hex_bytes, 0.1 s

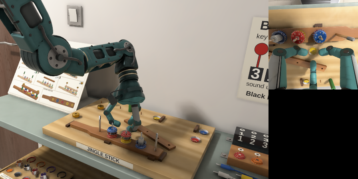R -9 363 671, -5 100 -2, -48 0 88, 35, tips 0 -26 136, 22 13 137, -22 13 137. Base. Camera 414, 2 33 95, 100 -5 0

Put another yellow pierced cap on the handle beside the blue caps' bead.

7FF7FF81B800800800C36800800800800800800800800800800800800
